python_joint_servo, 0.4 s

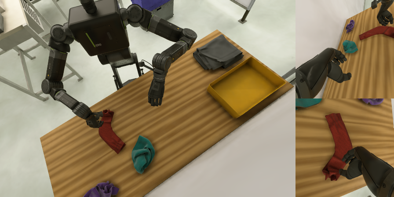R joints 51 35 -60 92 53 -93 65, 449 -170 884, -49 16 -86, 81 -28 -51, 28, tips 15 26 125, 21 68 126, 4 68 126, -13 68 122, -28 71 109. L joints 53 56 -41 114 68 -77 14, 465 228 1068, 0 0 -100, -85 53 0, 45, tips 15 -17 125, 21 -77 125, 4 -77 125, -13 -76 121, -27 -79 109. Torso joints 374. Base. Camera 793 225 1786, -42 -5 -91, 18 97 -14
right.servo_j([0.894, 0.612, -1.048, 1.605, 0.933, -1.621, 1.140])
right.gripper.move(0.028)
right.move_thumb(0.015, 0.026, 0.125)
right.move_index(0.021, 0.068, 0.126)
right.move_middle(0.004, 0.068, 0.126)
right.move_ring(-0.013, 0.068, 0.122)
right.move_little(-0.028, 0.071, 0.109)
left.servo_j([0.931, 0.974, -0.720, 1.988, 1.194, -1.341, 0.246])
left.gripper.move(0.045)
left.move_thumb(0.015, -0.017, 0.125)
left.move_index(0.021, -0.077, 0.125)
left.move_middle(0.004, -0.077, 0.125)
left.move_ring(-0.013, -0.076, 0.121)
left.move_little(-0.027, -0.079, 0.109)
torso.move(0.374)
base.move(0.000, 0.000, 0.000)

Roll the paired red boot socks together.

right.servo_j([0.835, 0.692, -1.132, 1.924, 0.658, -1.613, 1.375])
right.gripper.move(0.048)
right.move_thumb(0.015, 0.016, 0.125)
right.move_index(0.021, 0.078, 0.125)
right.move_middle(0.004, 0.078, 0.126)
right.move_ring(-0.012, 0.078, 0.122)
right.move_little(-0.028, 0.080, 0.109)
left.servo_j([0.931, 0.973, -0.721, 1.985, 1.193, -1.340, 0.244])
left.gripper.move(0.044)
left.move_thumb(0.015, -0.016, 0.124)
left.move_index(0.021, -0.076, 0.125)
left.move_middle(0.005, -0.077, 0.125)
left.move_ring(-0.013, -0.077, 0.122)
left.move_little(-0.028, -0.079, 0.110)
